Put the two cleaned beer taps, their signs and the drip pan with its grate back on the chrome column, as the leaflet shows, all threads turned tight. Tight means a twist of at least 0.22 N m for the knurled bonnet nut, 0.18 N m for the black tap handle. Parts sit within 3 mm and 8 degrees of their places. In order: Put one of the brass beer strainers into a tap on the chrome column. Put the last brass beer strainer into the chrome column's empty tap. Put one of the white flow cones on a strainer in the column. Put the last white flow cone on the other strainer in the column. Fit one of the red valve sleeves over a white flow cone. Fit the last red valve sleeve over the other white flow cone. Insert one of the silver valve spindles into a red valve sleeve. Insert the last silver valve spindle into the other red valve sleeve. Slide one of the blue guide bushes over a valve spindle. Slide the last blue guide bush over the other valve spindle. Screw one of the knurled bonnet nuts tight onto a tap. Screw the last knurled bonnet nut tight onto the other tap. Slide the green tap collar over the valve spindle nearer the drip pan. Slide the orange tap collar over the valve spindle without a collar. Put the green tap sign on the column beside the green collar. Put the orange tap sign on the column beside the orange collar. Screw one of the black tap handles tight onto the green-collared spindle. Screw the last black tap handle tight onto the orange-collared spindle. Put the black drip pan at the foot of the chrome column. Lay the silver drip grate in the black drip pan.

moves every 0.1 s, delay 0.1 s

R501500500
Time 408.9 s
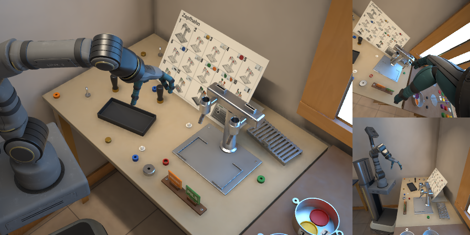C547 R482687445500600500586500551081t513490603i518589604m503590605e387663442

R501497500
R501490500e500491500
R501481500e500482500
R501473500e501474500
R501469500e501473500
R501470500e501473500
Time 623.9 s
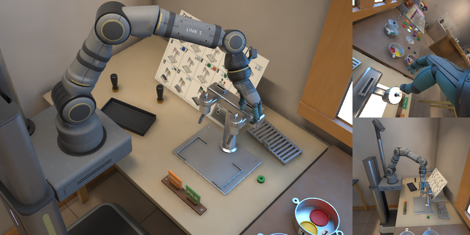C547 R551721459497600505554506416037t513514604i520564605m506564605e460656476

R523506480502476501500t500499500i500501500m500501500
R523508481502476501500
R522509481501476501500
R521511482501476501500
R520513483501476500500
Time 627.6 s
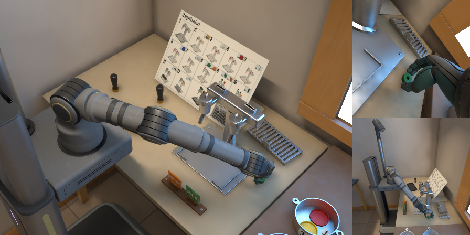C547 R569794456500600500573500568028t513519605i520559605m505559605e485706437

Rt500504500i500495500m500495500
Rt500504500i500494500m500495500
Rt499500500i500496500m500499500
Rt500505499i500498499m500499499
Rt501507498i499499499m500499499
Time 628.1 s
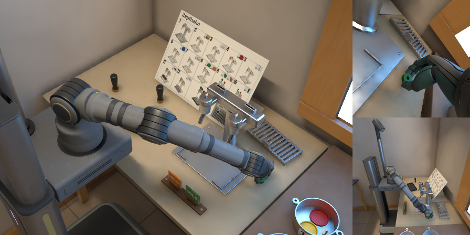C547 R569793456500600500573500568021t512520605i520553606m506554606e485706437

Rt501509498i499497499m500497499
Rm500496499
Rt501506499
hold
hold
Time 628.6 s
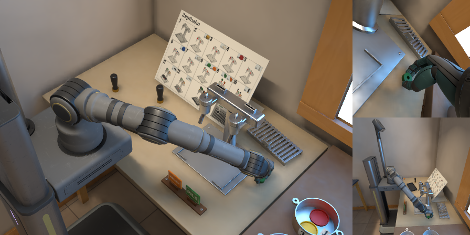C547 R569794456500600500573500568020t513522604i520554606m506554605e485706437

R497486498
R492472495
R482457489501502501500
R472451484501503502500
R464449481501505503500
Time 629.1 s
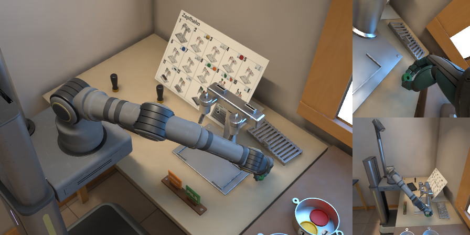C547 R566784454500600500574500568020t513522605i520554606m506554605e481694432

R460450480500506503500
R458451482500507503500
R457450485499507503500
R457450490499508504500
R457449495498508504500
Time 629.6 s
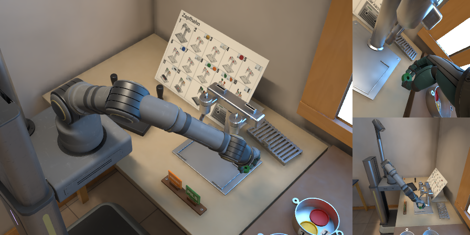C547 R549763446497600500580503560020t513522605i520554606m506554605e464670430

R458449503498509503500
R459448510498508502500
R461449520499508502500
R465451529499506501500
R471455540500505500500
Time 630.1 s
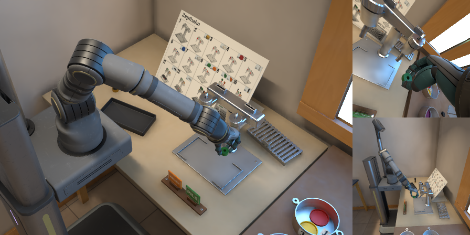C547 R531741449494600498587507550020t513522605i520554606m506554605e444651446

R476460548500504499500
R482465554501504498500
R488469558501503497500e470498564
R493474561502503497500e474503555
R496479561502502497500
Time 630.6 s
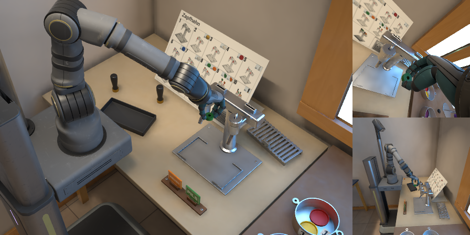C547 R522724471497600498590504544020t513522605i520554606m506554605e430647474

R498490552502502497500
R499499539
R500504521
hold
R501501502
